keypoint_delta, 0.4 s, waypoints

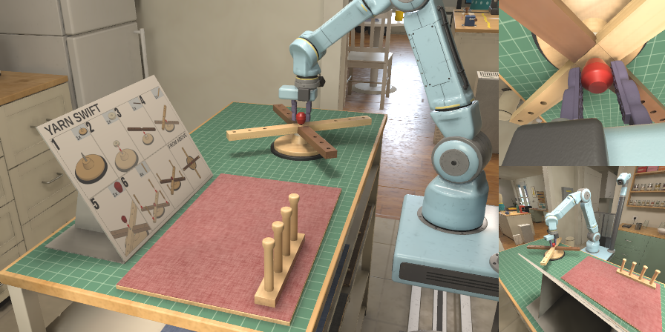R 154 449 1375, 0 100 0, -95 0 32, 29. Base. Camera 551, -1 40 92, 100 2 0

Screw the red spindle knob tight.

R492501492469500481531500520 B500500500
